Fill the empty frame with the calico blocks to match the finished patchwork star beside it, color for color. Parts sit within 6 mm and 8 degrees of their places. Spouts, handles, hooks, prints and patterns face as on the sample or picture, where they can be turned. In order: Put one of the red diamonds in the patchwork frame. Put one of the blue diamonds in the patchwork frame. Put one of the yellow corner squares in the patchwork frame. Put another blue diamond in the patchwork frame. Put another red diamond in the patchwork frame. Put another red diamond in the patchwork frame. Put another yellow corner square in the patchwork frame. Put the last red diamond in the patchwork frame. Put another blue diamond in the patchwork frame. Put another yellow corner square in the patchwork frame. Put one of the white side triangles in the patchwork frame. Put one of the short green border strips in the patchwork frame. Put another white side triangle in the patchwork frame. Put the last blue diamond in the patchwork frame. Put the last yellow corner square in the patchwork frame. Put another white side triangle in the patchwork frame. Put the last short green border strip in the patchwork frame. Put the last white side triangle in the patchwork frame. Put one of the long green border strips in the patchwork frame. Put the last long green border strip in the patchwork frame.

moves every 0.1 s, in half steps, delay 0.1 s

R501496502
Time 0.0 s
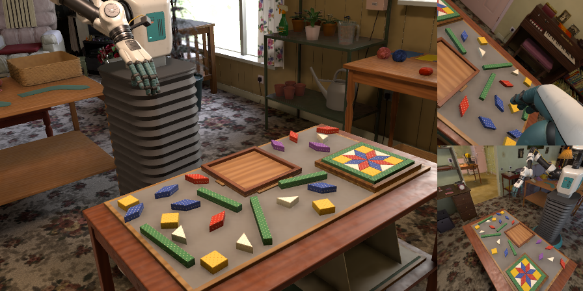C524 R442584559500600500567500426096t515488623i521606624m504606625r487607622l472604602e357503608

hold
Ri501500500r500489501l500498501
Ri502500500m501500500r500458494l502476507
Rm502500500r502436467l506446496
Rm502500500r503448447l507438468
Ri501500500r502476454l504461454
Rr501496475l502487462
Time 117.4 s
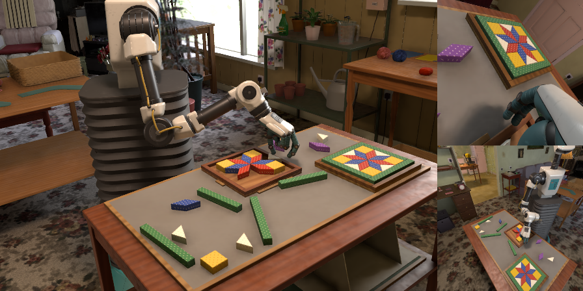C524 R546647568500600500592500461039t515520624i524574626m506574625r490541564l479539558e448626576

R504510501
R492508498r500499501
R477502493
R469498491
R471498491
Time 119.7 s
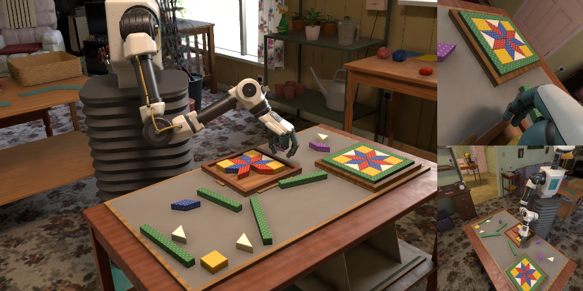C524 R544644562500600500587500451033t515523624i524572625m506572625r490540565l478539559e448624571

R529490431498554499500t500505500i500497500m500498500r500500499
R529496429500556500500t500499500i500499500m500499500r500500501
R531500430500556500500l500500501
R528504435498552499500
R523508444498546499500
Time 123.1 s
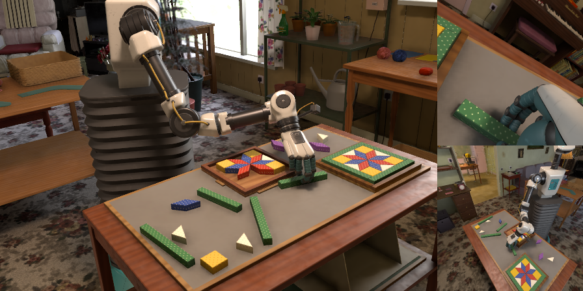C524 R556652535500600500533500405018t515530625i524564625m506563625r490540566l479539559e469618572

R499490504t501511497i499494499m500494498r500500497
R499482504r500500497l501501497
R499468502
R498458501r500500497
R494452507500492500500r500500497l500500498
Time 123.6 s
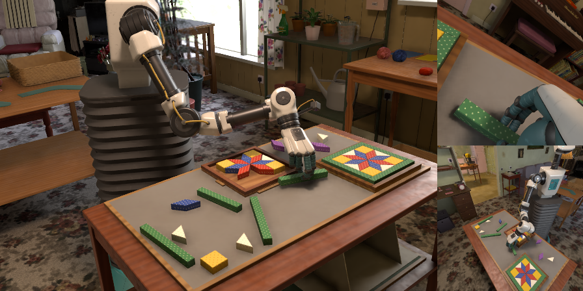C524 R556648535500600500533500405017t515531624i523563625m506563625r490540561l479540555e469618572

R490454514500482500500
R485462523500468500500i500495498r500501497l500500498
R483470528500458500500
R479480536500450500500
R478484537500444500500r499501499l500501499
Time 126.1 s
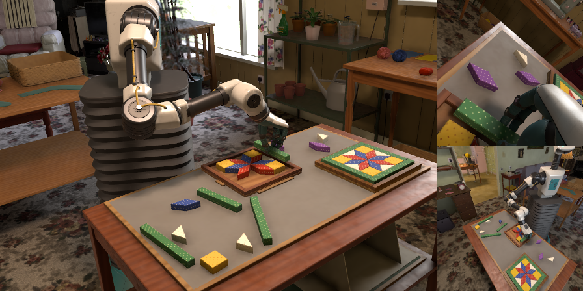C524 R536643570500600500581500559017t515531624i524563625m506563625r490543556l478542551e440599535

hold
R501506502498500499500
R503514503498498499500
R501516504
R499512502
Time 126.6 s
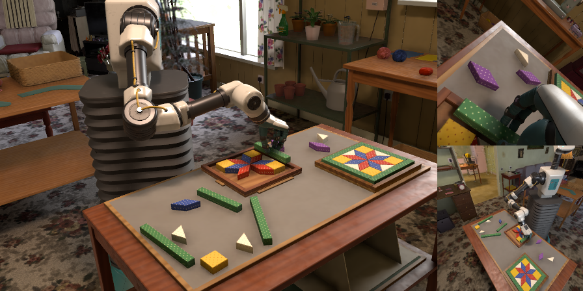C524 R537645570500600500581500559017t515531624i524563625m506563625r490543556l478542551e440601537

R496508499
R496502499
R496500499
R499500502
hold
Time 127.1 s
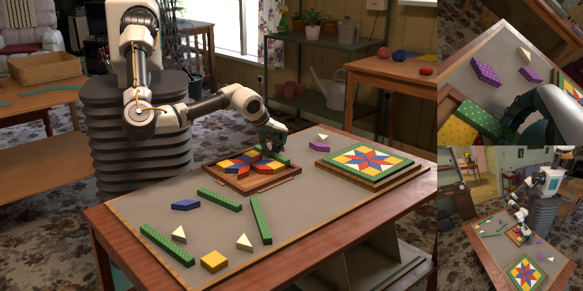C524 R536647570500600499581500559017t515531624i524563625m506563625r490543556l478542551e440602538

hold
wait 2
Ri499496499m500493497
R499498502
hold
hold
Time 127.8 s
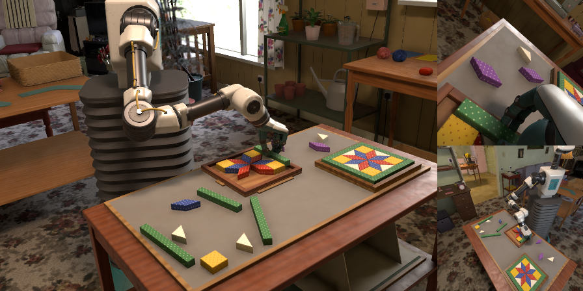C524 R536647570500600499581500559017t516531624i524563625m507562625r490543556l478542551e440602538

R499500502t500506499i500498500m499497499
Rt499500500i501500500m499500500
R499500502t500498500i500502500m500502500
Rt500496500i500504500m501503500
hold
R499500502i500501500
R499496502m500501500
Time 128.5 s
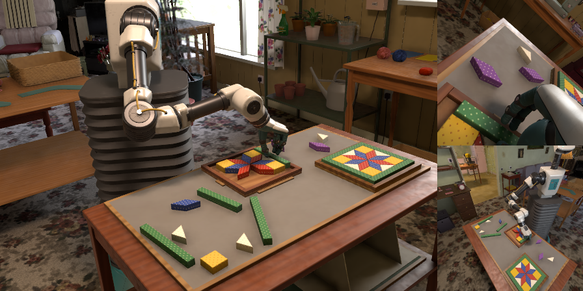C524 R537647570500600499581500559022t516529624i524567625m507566625r490543556l478542551e440603539

R499492502t500497501
R499490502
Rt500499500m500501500r500499502l500499501
Ri500501500m499501500r500498506l501498505
R499496502r500499504l500499504
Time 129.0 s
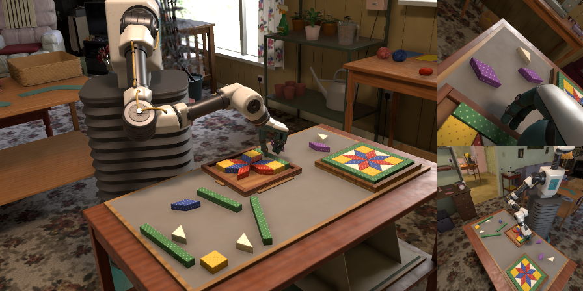C524 R537646570500600499581500559025t515526625i524567625m507567625r490543556l478542551e440602538

Rr500499503l500499503
Rr500498504l501498503
Rl501498503
R506492508498502499500t500495500i500505500m500505500
R518484518500506500500r500500502
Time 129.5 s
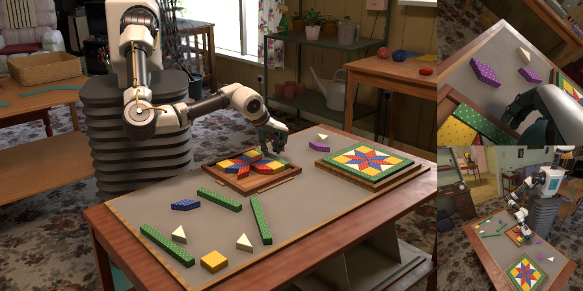C524 R537646570500600499581500559026t515526624i524568625m506567625r490539563l479538557e440602538

R536478532500510500500l500501501
R552480543500514500500r500501501
R566482553500518500500r500501501l500501501
R576484560500522500500
R581486566500524500500
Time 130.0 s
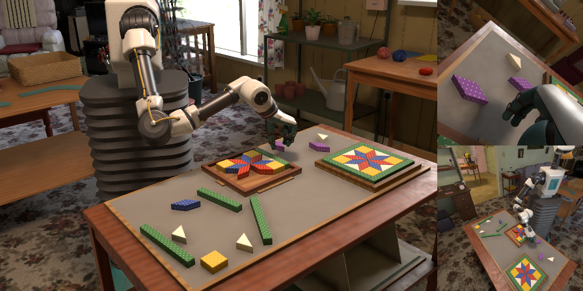C524 R546643577500600500586500551036t515521624i524572625m506572625r490540565l478539559e450616555

R582490568500524500500
R580494568500524500500
R579496565498522499500
R577500565498522499500
R579504565499524498500
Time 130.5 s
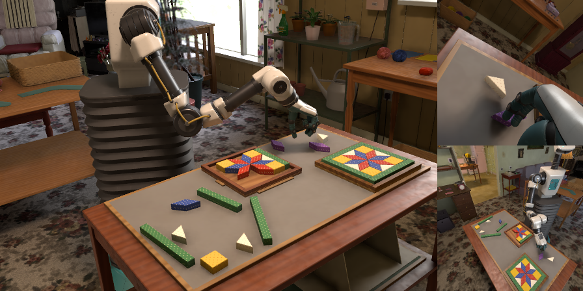C524 R567641593499600500594500533036t515521624i524572625m506572625r490540566l478539559e471622589

R577510563499524498500
R567514555499520498500
R555516546499516498500
R540518533499512498500
R525514520500508500500
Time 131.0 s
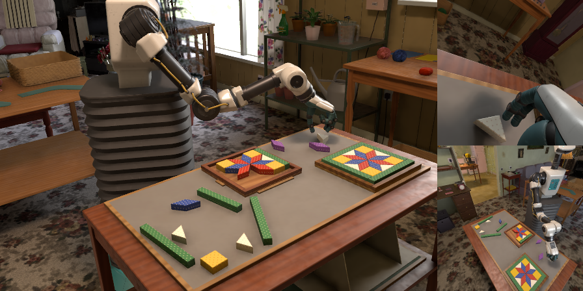C524 R584644607500600500599500516036t515521624i524572625m506572625r490540566l478539559e484615608

R510506509500504500500
hold
hold
hold
hold
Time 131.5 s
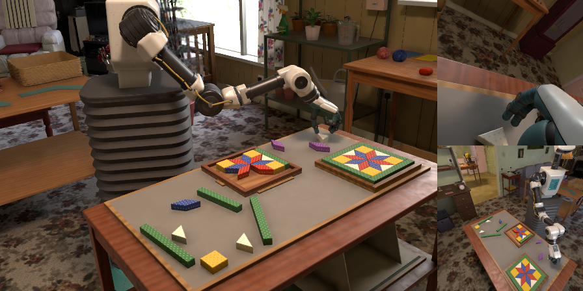C524 R588646610500600500599500513036t515521624i524572625m506572625r490540566l478539559e486613610

R498512501
R496524501
R496528499
R498518499
R498508501
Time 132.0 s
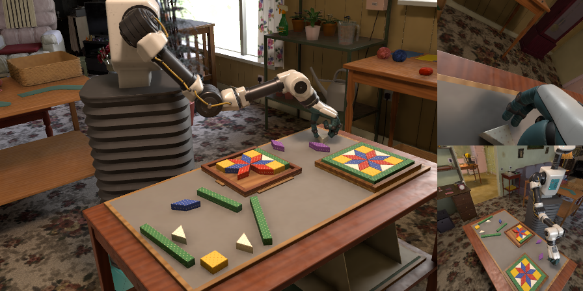C524 R588651610500600500599500513036t515521624i524572625m506572625r490540566l478539559e486613610

hold
hold
hold
R499496502
Rt500511500i500489500m500489500
R499498502t500504500i499498500m500498500
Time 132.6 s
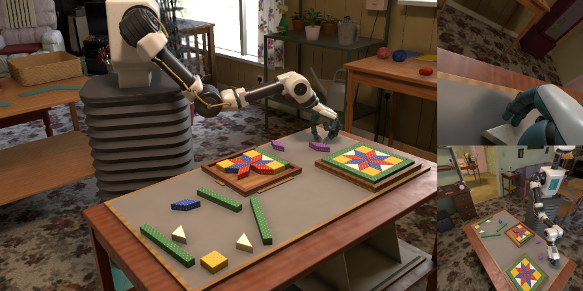C524 R588652610500600500599500513036t515521624i524572625m506572625r490540566l478539559e485614610

Rt500504500i500496500m500496500
R498498501t500504500i500495500m500495500
Ri500495500m500495500
Rt500505500i500495500m500495500
Rt500504499i499499499m500499499
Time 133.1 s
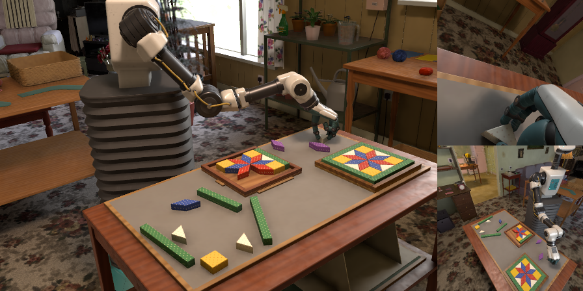C524 R588652610500600500599500513022t515528625i524565626m506564626r490540566l478539559e485614610

Rt500508498i499497499m500497498r500500498l501500498
R498494501t501512496i499495498m500495497r500500497
R498488501l501501497
R499476502t501512497i499492498m500493498r500500497
R499462502r500500497l500500498
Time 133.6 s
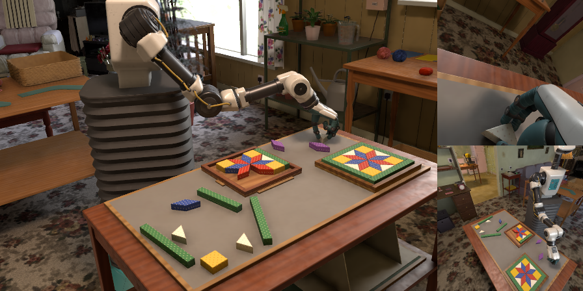C524 R588651610500600500599500513020t515529624i524564625m506564625r490540563l479540557e485614610

R499452502l500500498
R498446501r500500497l500500498
R498456501
R498474501i499494499r500501497l500501498
hold
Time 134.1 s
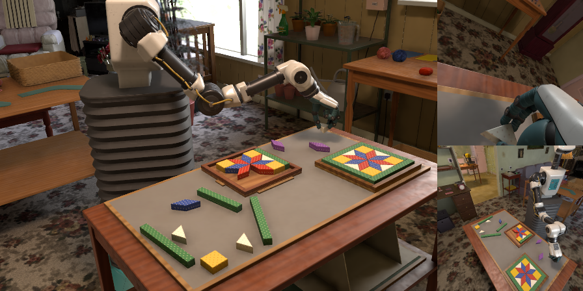C524 R588641610500600500599500513019t515529625i524564625m506564625r490540559l479540554e487612610

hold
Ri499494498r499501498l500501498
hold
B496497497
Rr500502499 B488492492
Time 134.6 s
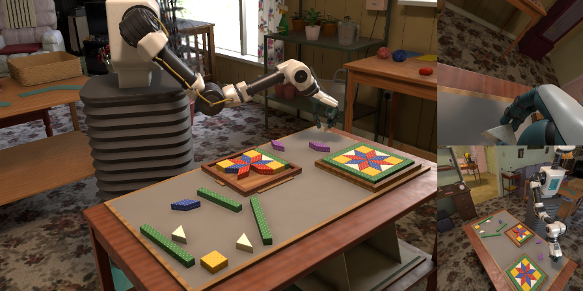C524 R588641610500600500599500513019t515529625i524564626m506564626r490542556l478542551e487612610

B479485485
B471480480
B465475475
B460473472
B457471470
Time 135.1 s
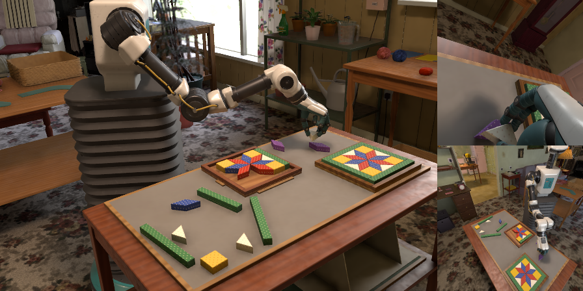C524 R572641589500600500600500506019t515529625i524564626m506564626r490543556l478542551e474612598

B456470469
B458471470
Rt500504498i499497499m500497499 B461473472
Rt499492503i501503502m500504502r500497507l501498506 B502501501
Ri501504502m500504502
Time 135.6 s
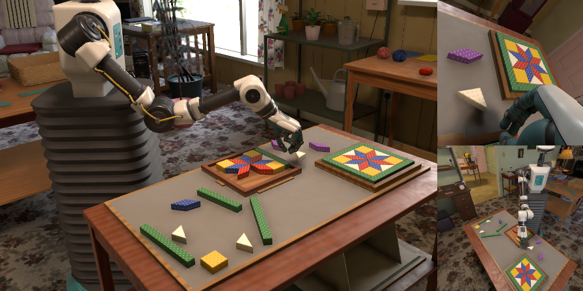C524 R545641558500600500600500496001t516541621i523557624m506557623r490543556l478542551e449612577

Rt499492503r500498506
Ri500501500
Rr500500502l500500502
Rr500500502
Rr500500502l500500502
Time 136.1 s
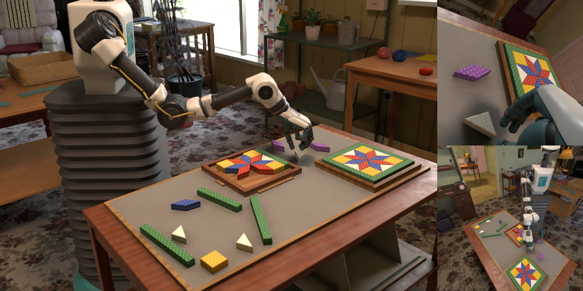C524 R556642567499600499600501499014t515532625i524561626m506561625r490540564l479540557e456612582

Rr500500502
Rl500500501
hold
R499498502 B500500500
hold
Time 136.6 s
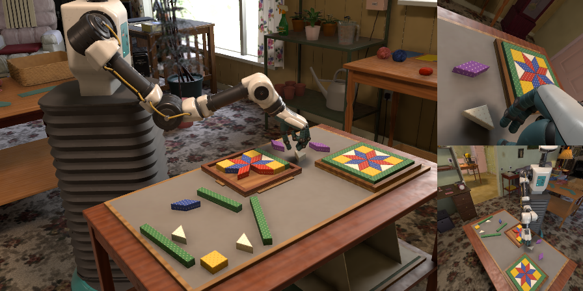C524 R554641567500600500600500499014t515532625i524561625m506561625r490540566l478539559e455612581

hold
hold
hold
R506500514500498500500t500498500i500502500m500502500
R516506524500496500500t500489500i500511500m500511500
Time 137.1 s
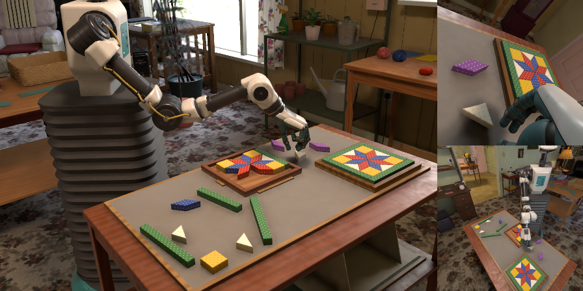C524 R554641566500600500600500499014t515532625i524561625m506561625r490540566l478539559e454612581

R526514539500492500500i500511500
R531518545501492498500
R527516541501492498500
R520510531
R509504517
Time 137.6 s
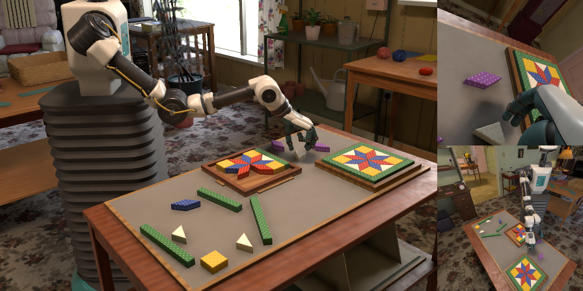C524 R560646575500600500600500505035t515522625i524572626m506572625r490540566l478539559e458609585

hold
hold
R498496501500498500500
hold
hold
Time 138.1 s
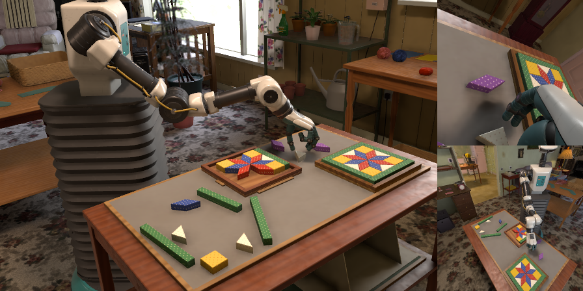C524 R561646576500600500600500506036t515521625i524572626m506572625r490540566l478539559e459607586

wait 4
R498496501
hold
hold
R498510501
R496524499
R496528499498502499500
R498520499
hold
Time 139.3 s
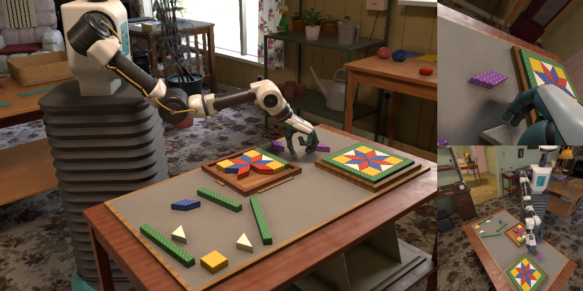C524 R561650575500600500600500505036t515521625i524572626m506572625r490540566l478539559e459608585

hold
hold
R498498501t500507500i500494500m500494500
R499500502i500489500m500489500
Ri500494500m500495500
Rt500506500i500494500m500494500
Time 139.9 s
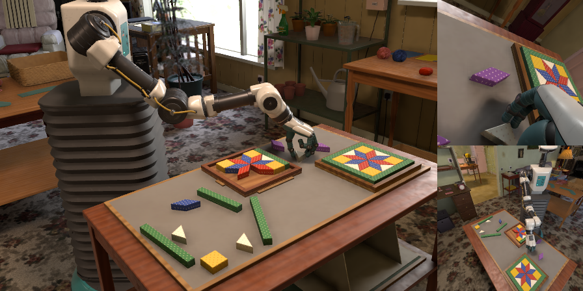C524 R561652575500600500600500505026t515526625i524567626m506567626r490540566l478539559e458608585

Rt500504499i500498499m500499499
Rt501507498i499496499m500496499r500500499l501500499
Rt501511496i499495498m500495497r500500497l501500497
Rt501512497
R497490503t501512497i499493498m500494498r500500497
